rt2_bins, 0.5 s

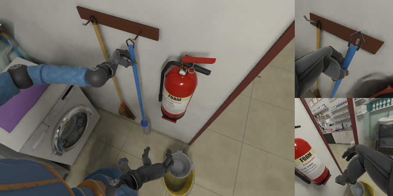R 501 -111 1228, 63 48 -61, 60 -80 0, 65, tips 16 6 123, 27 87 125, 6 87 125, -16 88 121. L 671 246 1330, 76 -25 -60, -32 -95 0, 14, tips 17 -33 123, 25 -63 125, 6 -64 124, -13 -54 119. Camera 401 -185 1944, 28 35 -89, 75 -66 -2

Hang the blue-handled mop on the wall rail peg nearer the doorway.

0 128 128 128 128 128 128 82 128 128 128 128 128 128 128 128 128 128 128 128 147 137 123 130 128 128 254 128 128 128 128 128 128 128 128 128 128 128 128
